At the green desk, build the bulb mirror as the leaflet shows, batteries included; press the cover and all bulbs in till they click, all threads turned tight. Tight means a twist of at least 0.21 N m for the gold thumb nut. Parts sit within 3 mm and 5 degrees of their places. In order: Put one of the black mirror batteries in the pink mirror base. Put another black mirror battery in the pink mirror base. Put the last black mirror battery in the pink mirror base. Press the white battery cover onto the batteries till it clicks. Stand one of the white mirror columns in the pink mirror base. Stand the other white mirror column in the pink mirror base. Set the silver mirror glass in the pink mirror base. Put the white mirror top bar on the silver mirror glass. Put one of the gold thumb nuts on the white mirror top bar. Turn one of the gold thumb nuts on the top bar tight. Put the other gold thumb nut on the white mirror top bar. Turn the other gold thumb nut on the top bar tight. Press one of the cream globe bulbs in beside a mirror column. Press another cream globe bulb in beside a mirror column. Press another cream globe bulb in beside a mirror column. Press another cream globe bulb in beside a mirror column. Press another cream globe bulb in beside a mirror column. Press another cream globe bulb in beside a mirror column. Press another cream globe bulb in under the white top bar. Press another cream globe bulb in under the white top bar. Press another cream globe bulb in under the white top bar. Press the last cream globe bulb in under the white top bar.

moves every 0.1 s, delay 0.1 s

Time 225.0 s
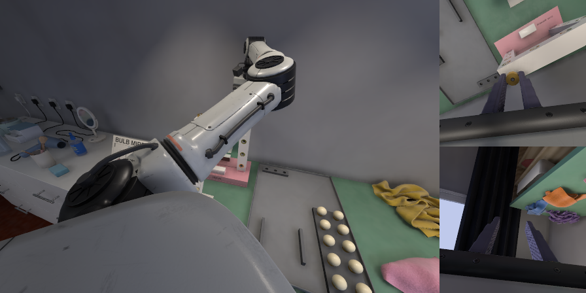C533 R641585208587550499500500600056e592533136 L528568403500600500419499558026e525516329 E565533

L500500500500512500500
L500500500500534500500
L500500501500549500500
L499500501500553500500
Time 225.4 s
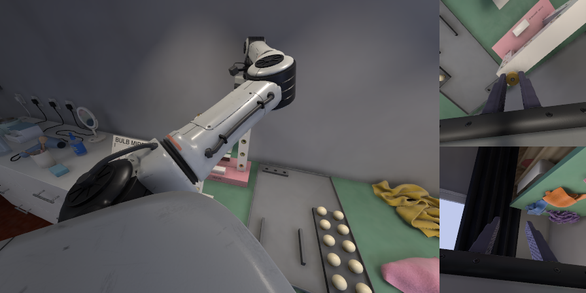C533 R641585208587550499500500600056e592533136 L528568403500600501451499587026e525515329 E565533

L499500501500553500500
L499500501500553500500
L499500501500553500500
L499500501500554500500e496492501
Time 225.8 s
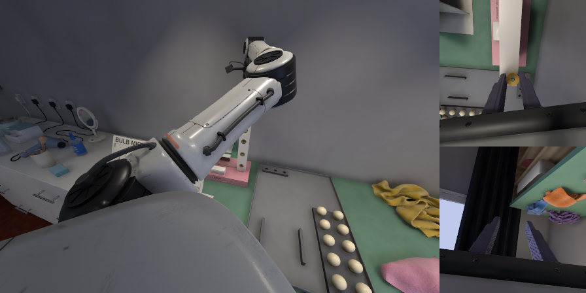C533 R641585208587550499500500600056e592533136 L528568403500600501528499596026e525514329 E565533

L499500502500554500500
L499500502500553500500
L499500502500553500500
L500500502500553500500
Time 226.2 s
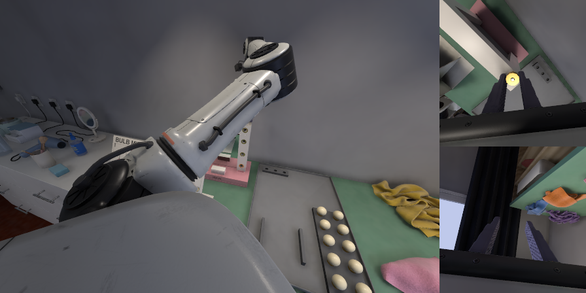C533 R641585208587550499500500600056e592533136 L528568403500600500593500537026e523511328 E565533

L500500502500554500500
L500500502500554500500
L500500502500553500500
L500499502500553499500
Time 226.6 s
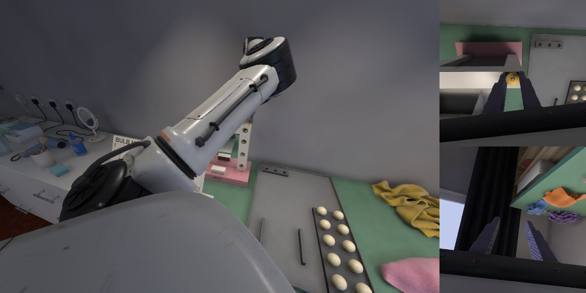C533 R641585208587550499500500600056e592533136 L528568403500600500595500468026e522509329 E565533

L501499502500554499500
L501499502500554499500e493492501
L501499502500554499500
L501499502500554499500
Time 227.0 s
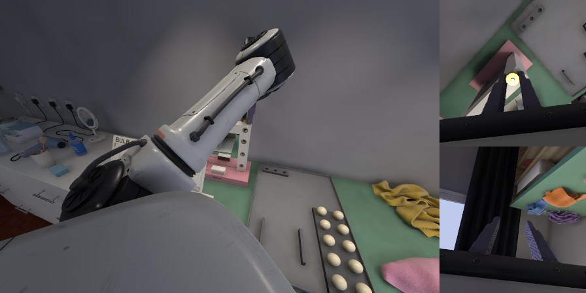C533 R641585208587550499500500600056e592533136 L528568403499600500542500409026e520506329 E565533

L501499502500553499500
L501499501500553499500
L501499501499554499500
L501499501499554499500
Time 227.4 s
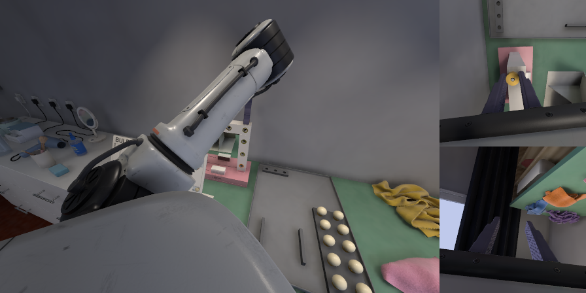C533 R641585208587550499500500600056e592533136 L528568403500600500464500407026e518504329 E565533

L501499501500553500500
L501499501500553500500e491492502
L501499500500542500500
L501499500500521500500
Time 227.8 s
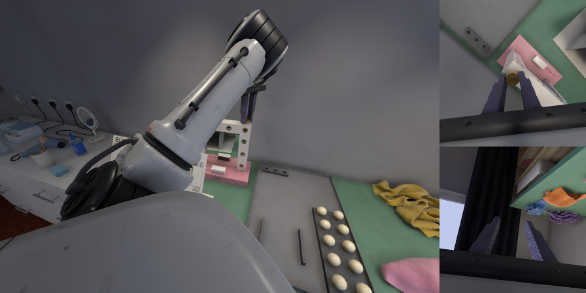C533 R641585208587550499500500600056e592533136 L528568403499600500409500458026e515501329 E565533

hold
hold
L500499500500499500511
hold
hold
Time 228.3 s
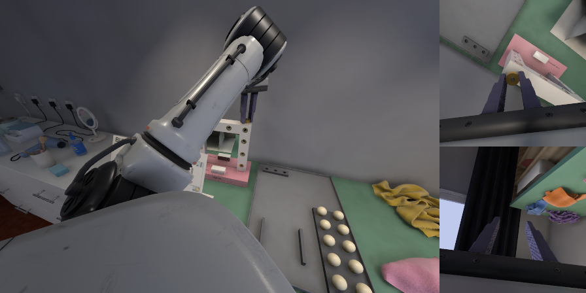C533 R641585208587550499500500600056e592533136 L528568403499600500409500459032e515501329 E565533

hold
hold
L500501500
L500501500500497500500
L500501500500478500500
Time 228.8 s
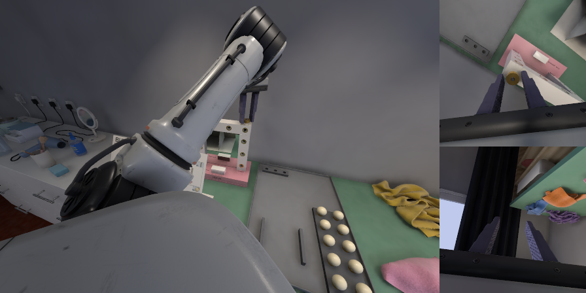C533 R641585208587550499500500600056e592533136 L528568403500600500409500458037e515501329 E565533

L500501500500458500500
L500500500500448500500
L500500500500447500500
L501500500500447500500
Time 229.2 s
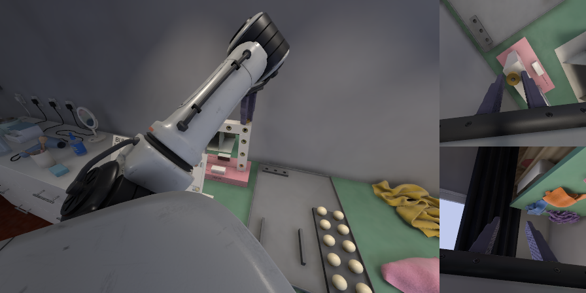C533 R641585208587550499500500600056e592533136 L528568403500600500450500413037e517503329 E565533

L501500500500447500500
L500500500500446500500
L499500500500446500500
L499500500500447500500
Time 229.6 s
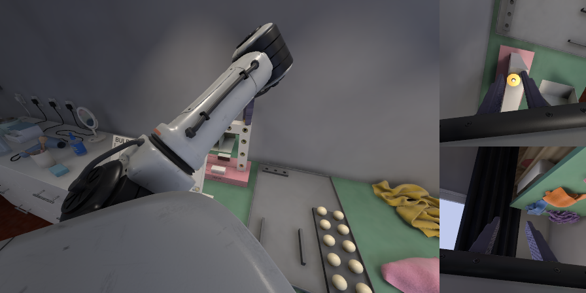C533 R641585208587550499500500600056e592533136 L528568403500600500528500404037e520506329 E565533

L500500500500447500500
L500501500500447500500
L500500500500447500500
L500500500500446500500
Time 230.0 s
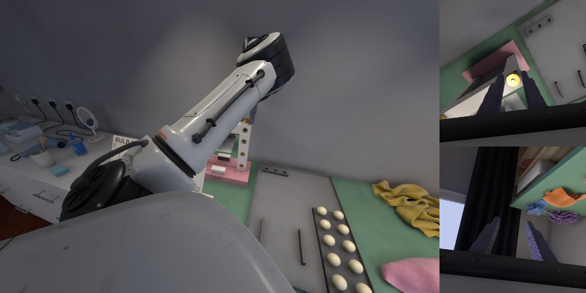C533 R641585208587550499500500600056e592533136 L528568403501600500589499454037e522509329 E565533

L501500500500446500500e502502499
L501500500500447500500
L500500500500447501500
L499500500500447501500
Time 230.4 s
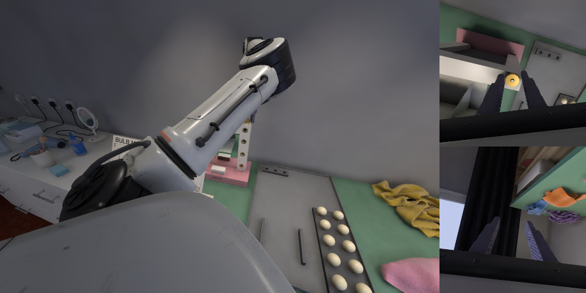C533 R641585208587550499500500600056e592533136 L528568403500600500591500541037e523511329 E565533

L500500500500447500500
L500500500500446500500
L500500500500446500500
L500500500500447500500
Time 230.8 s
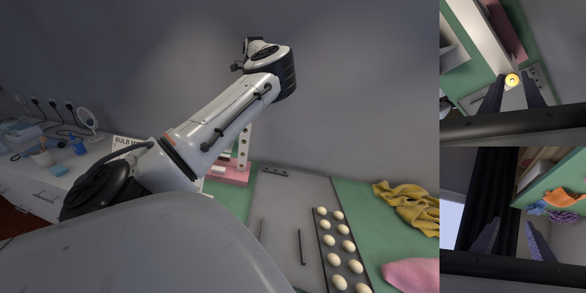C533 R641585208587550499500500600056e592533136 L528568403500600500542500591037e524513329 E565533

L500500500500447500500
L500500500500447500500
L500500500500447500500
L500500500500446500500
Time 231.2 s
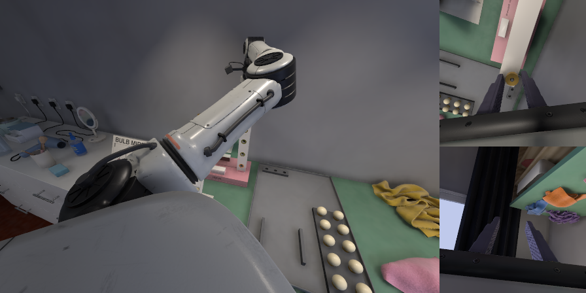C533 R641585208587550499500500600056e592533136 L528568403500600501455499589037e525515329 E565533

L500500500499450500500
L500500500499469500500
L499501500500489500500
hold
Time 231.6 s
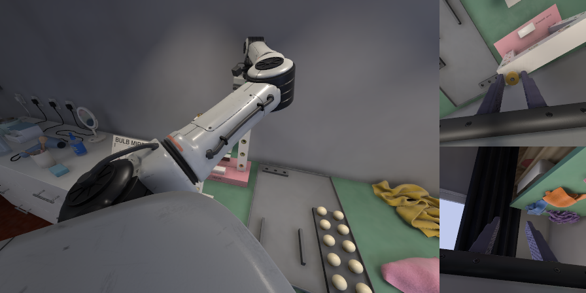C533 R641585208587550499500500600056e592533136 L528568403500600500419500559037e525517329 E565533

L500500500500500500463
hold
hold
hold
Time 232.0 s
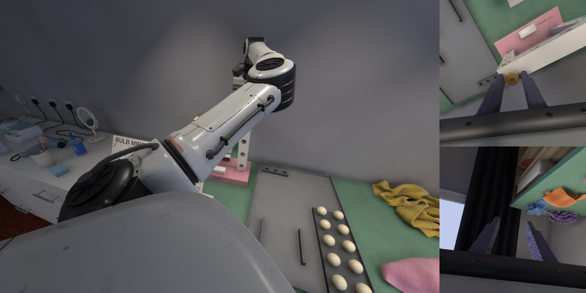C533 R641585208587550499500500600056e592533136 L528568403500600500419500558037e525517329 E565533

hold
hold
L500499501500504500500
L500499501500523500500
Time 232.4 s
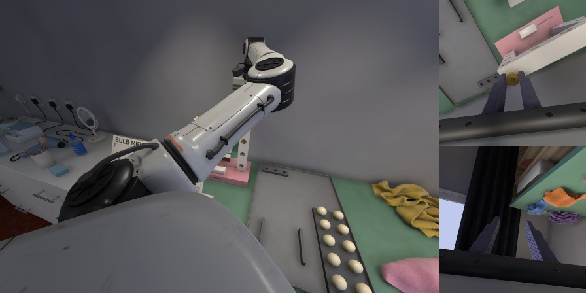C533 R641585208587550499500500600056e592533136 L528568403500600500419500559026e525517330 E565533

L500499501501543500500
L500499501501553500500e499492497
L500499501500555500500
L499499501500555500500
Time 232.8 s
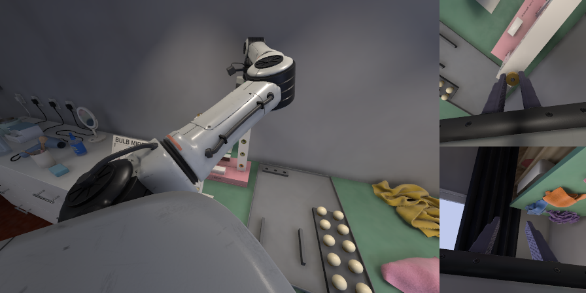C533 R641585208587550499500500600056e592533136 L528568403500600500480500598026e525514329 E565533

L499499501500554500500
L499499501500554499500
L500499501500555499500
L500499502500555500500
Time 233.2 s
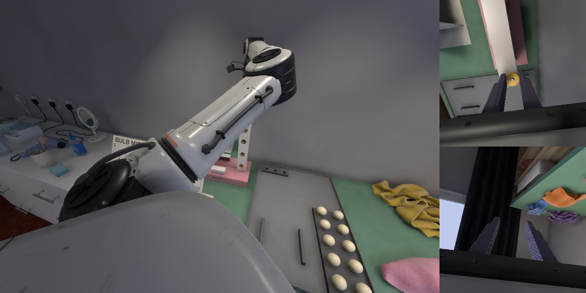C533 R641585208587550499500500600056e592533136 L528568403500600500549500587026e524513329 E565533

L500499502501554500500
L500499502501554499500
L500499502500555499500
L500499502500555499500e493491501
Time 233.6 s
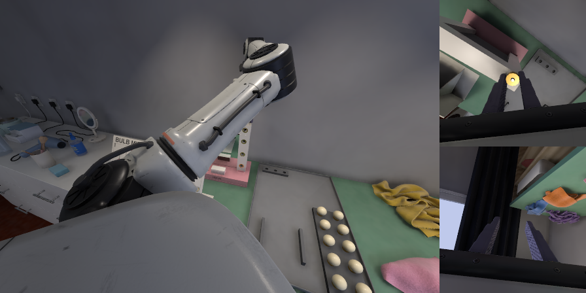C533 R641585208587550499500500600056e592533136 L528569403500600499599500514026e523511329 E565533

L500499502501555499500
L500499502501555499500
L501499502500554499500
L501499502500554499500
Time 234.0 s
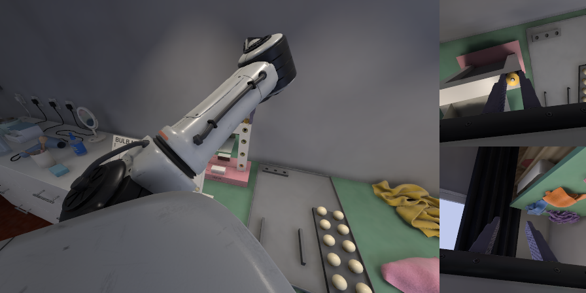C533 R641585208587550499500500600056e592533136 L528568403500600500583500445026e521508329 E565533

L501499502500555499500
L501499502500555499500
L501499501500555499500
L501499501499555499500
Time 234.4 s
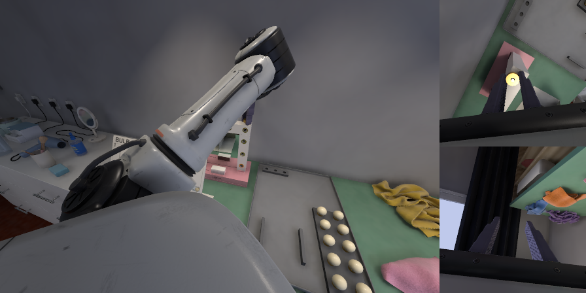C533 R641585208587550499500500600056e592533136 L528569403499600500517500401026e520505328 E565533

L501499501499555499500
L501499501499555499500
L501499501499551499500
L501499501500533500500e493494501
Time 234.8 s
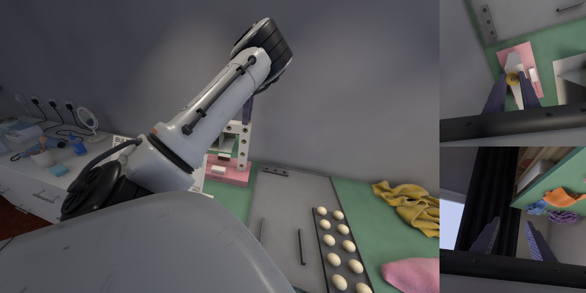C533 R641585208587550499500500600056e592533136 L528569403500600499435499424027e517503329 E565533

hold
L501499500500504500500
hold
hold
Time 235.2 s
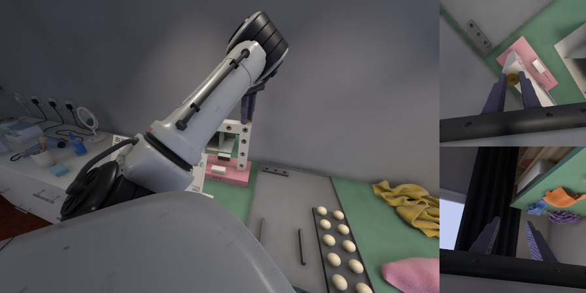C533 R641585208587550499500500600056e592533136 L528568403500600499426499432027e516502329 E565533

L501499500500501500510
hold
hold
hold
L499498500
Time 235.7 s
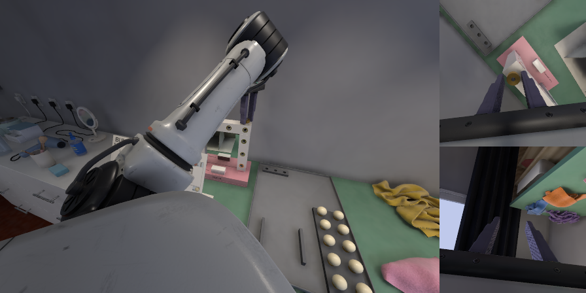C533 R641585208587550499500500600056e592533136 L528568403500600500426500433037e516502329 E565533

L499489500
L499479497
L495473486
L490472475
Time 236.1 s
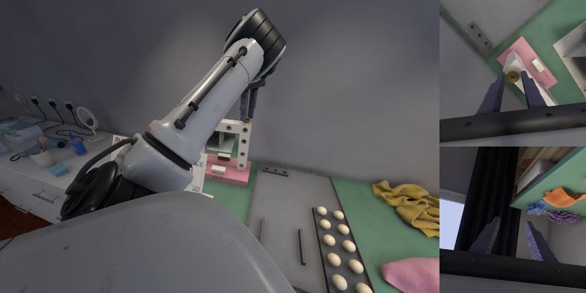C533 R641585208587550499500500600056e592533136 L527560401500600500426499433037e515498327 E565533

L485473467
L483476466
L486483473
L490489482
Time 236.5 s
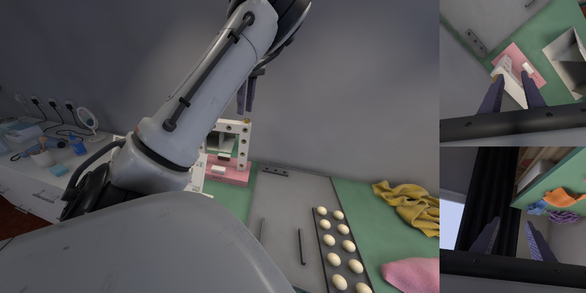C533 R641585208587550499501500600056e592533136 L521550388500600500426500433037e516487313 E565533

L494495491
L498499497
hold
hold
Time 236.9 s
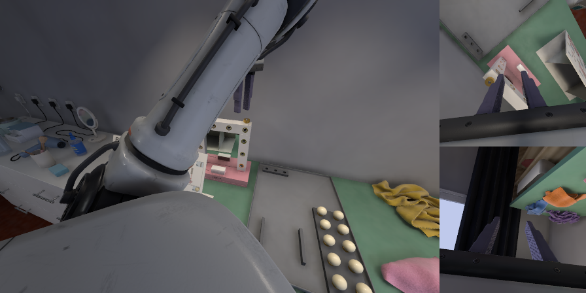C533 R641585208587550499501500600056e592533136 L520549385500600500426500433037e516486310 E565533

hold
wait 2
L501500499
hold
hold
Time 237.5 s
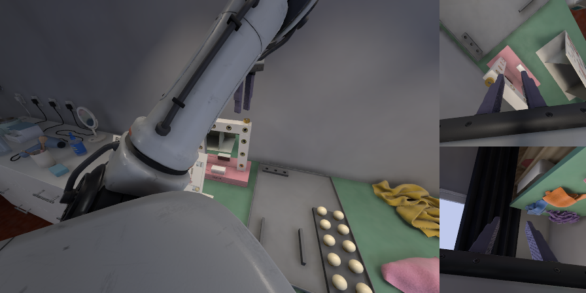C533 R641585208587550499500500600056e592533136 L520549385500600499426499433037e516486310 E565533

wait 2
B500500494
B500500484
L500500500 B500500472
R500500499 L501500500 B500500462
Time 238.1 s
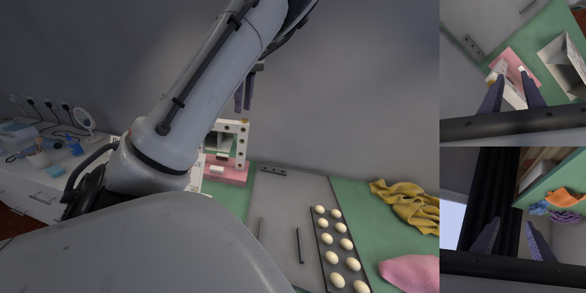C533 R641585208587550499501500600056e592533136 L520549385500600499426499433037e516486310 E565533

R500500499 B500500452
R500500499 L501500499 B500500443
B500500435
R500500499 L501500499 B500500429
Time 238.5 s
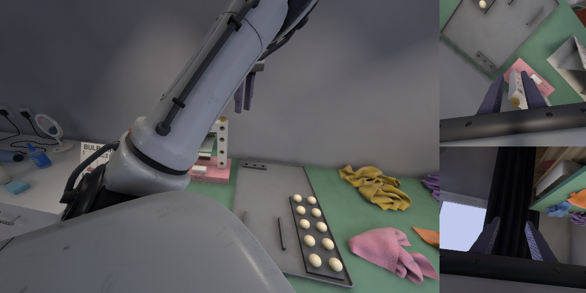C533 R641585207587550499500500600056e591533135 L520549385500600499426499433037e516486310 E565533

R500500499 B500500425
B500500423
L500499500 B500500422
B500500423
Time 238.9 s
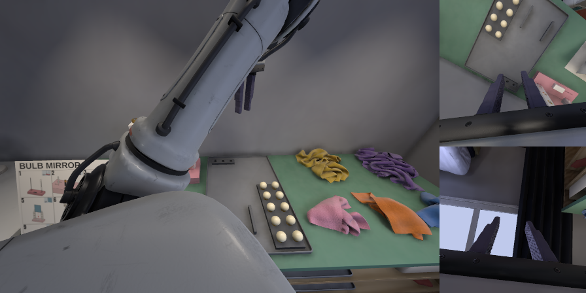C533 R641585207587550500500500600056e591533135 L520549385499600499426499433037e516486310 E565533

B500500425
B500500430
B500500436
B500500443
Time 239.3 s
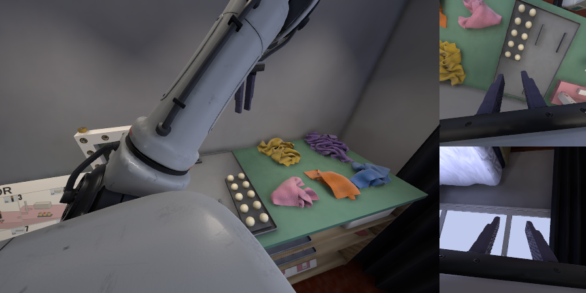C533 R641585207587550500500500600056e589533133 L520549385499600499426499433037e518486310 E565533

B500500451
B500500462
R500500501 L499501501 B500500473
L498501501 B500500484
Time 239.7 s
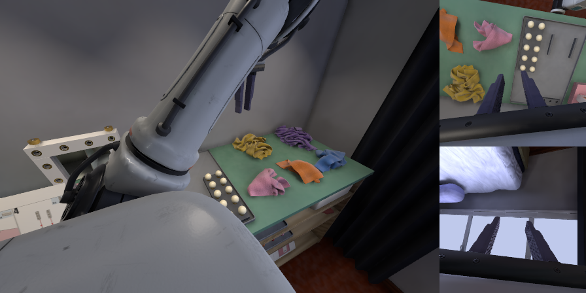C533 R641585207587550500500500600056e590533135 L520549385499600499426499433037e517486310 E565533

R500500502 L498500501 B499500494
B492500499
L499500500 B481500500
B469500500
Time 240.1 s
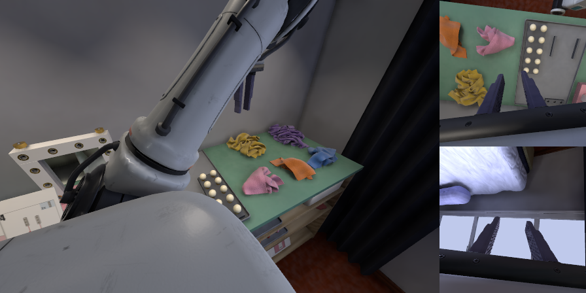C533 R641585208586550499500500600056e590533135 L520549385499600499426499433037e514486309 E565533

B458500500
B449500500
B442500500
B438500500
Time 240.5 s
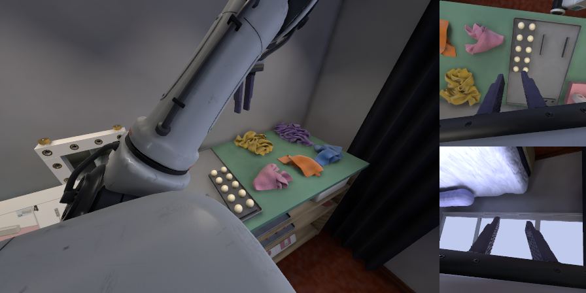C533 R641585208587550499501500600056e591533136 L520549385499600499426499433037e516486310 E565533

B436500500
B435500500
B437500500
B441500500
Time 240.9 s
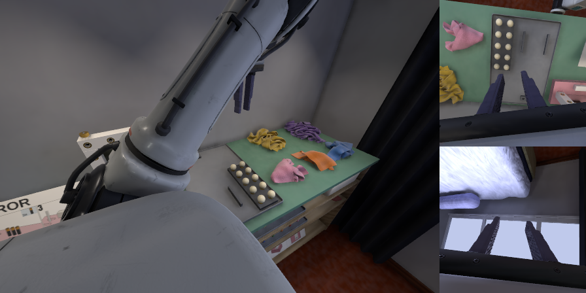C533 R641585208587550499500500600056e589533134 L520549385500600499426499433037e513486309 E565533

B447500501
B456500501
B466500500
B476500500
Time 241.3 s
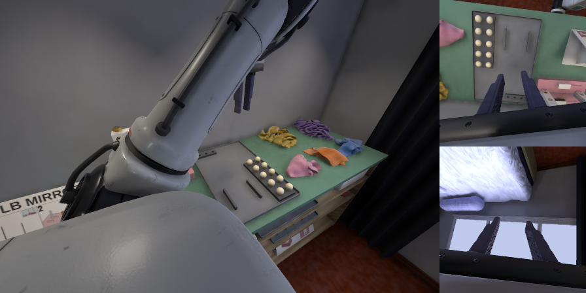C533 R641585208587550499500500600056e591533135 L520549385500600500426500433037e515486310 E565533

B488500500
B497500502
B501500507
B501500514
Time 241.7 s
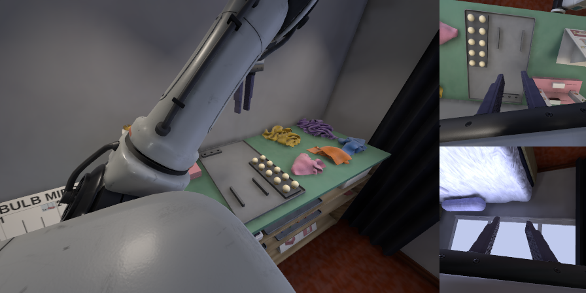C533 R641585208587550499500500600056e592533136 L520549385500600500426500433037e516486310 E565533

B500500522
R499499501 B499500530
L499500501 B499500537
B499500543
